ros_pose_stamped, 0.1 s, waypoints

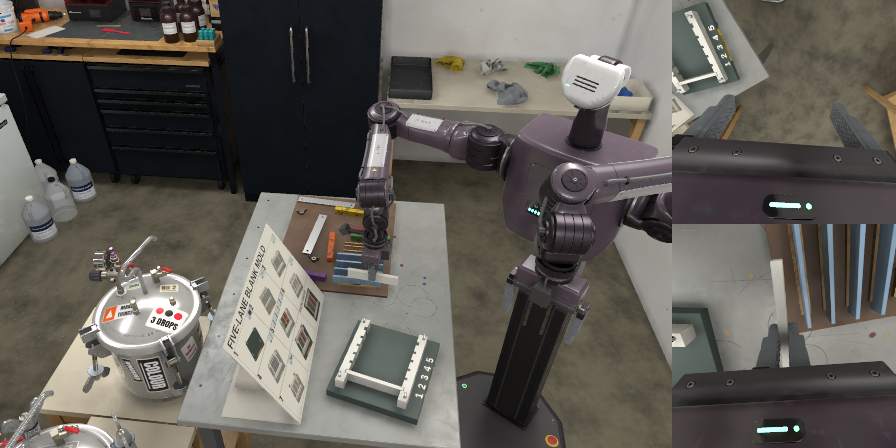R 348 -374 90, 0 0 -100, -90 -43 0, 9. L 512 122 403, 0 0 -100, 0 100 0, 110. Base. Camera 1259 277 1162, -59 -51 -62, -65 76 -1
right_pose: {position: {x: 0.3484, y: -0.3740, z: 0.0895}, orientation: {x: 0.847, y: -0.532, z: 0.001, w: 0.002}}
right_gripper: {position: 0.0088}
left_pose: {position: {x: 0.5124, y: 0.1224, z: 0.4031}, orientation: {x: 0.000, y: -1.000, z: -0.001, w: 0.001}}
left_gripper: {position: 0.1100}
base: {forward: 0.0000, left: 0.0000, turn_left: 0.000}

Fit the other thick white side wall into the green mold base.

right_pose: {position: {x: 0.3978, y: -0.3136, z: 0.1025}, orientation: {x: 0.855, y: -0.518, z: 0.001, w: 0.000}}
right_gripper: {position: 0.0000}
left_pose: {position: {x: 0.5120, y: 0.1226, z: 0.4033}, orientation: {x: 0.000, y: -1.000, z: 0.000, w: 0.000}}
base: {forward: -0.0003, left: -0.0002, turn_left: 0.001}
